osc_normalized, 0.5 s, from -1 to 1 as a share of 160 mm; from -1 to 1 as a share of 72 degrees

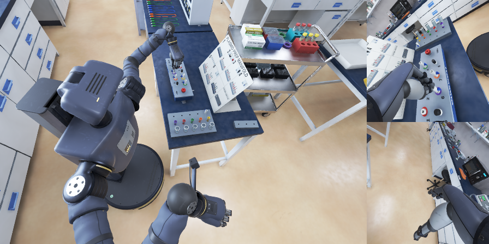R 484 -202 1035, 0 0 -100, 100 0 0, 96, tips 15 -12 123, 21 106 124, 4 106 125, -13 107 122, -28 104 102. L 209 591 907, 0 0 -100, -68 74 0, 0, tips 15 -44 124, 24 -50 125, 6 -52 125, -10 -40 61, -21 -40 56. Base. Camera 349 -263 1663, -1 51 -86, 98 17 9

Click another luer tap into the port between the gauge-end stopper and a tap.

[-0.009, -0.034, -0.015, 0.004, 0.000, 0.000, -1.00, 0.000, 0.000, 0.000, 0.000, 0.000, 0.000, 0.000, 0.000, 0.000, 0.000, 0.000, 0.000, 0.000, 0.000, 0.000, -0.025, 0.007, -0.084, 0.000, 0.000, 0.000, 0.99, 0.024, -0.183, -0.106, -0.027, 0.091, -0.047, -0.007, 0.091, -0.053, 0.001, -0.010, -0.019, -0.005, -0.005, -0.023, 0.000, 0.000, 0.000]
